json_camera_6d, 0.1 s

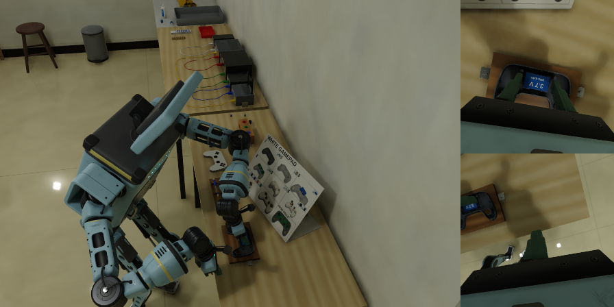R -44 432 1417, 33 70 64, 13 64 -76, 0. L 62 354 1651, 35 68 64, 20 62 -76, 59. Base. Camera 1364, 2 -77 -64
{"right": {"position": [-0.044, 0.432, 1.417], "rotation": [0.934, -0.333, -0.125, 0.125, 0.637, -0.761], "gripper": 0.000}, "left": {"position": [0.062, 0.354, 1.651], "rotation": [0.914, -0.398, -0.084, 0.198, 0.616, -0.762], "gripper": 0.059}, "base": [0.000, 0.000, 0.000]}

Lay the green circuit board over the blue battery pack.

{"right": {"position": [-0.044, 0.432, 1.417], "rotation": [0.934, -0.334, -0.125, 0.125, 0.636, -0.761], "gripper": 0.000}, "left": {"position": [0.060, 0.322, 1.648], "rotation": [0.911, -0.405, -0.075, 0.211, 0.615, -0.760], "gripper": 0.059}, "base": [0.000, 0.000, 0.000]}
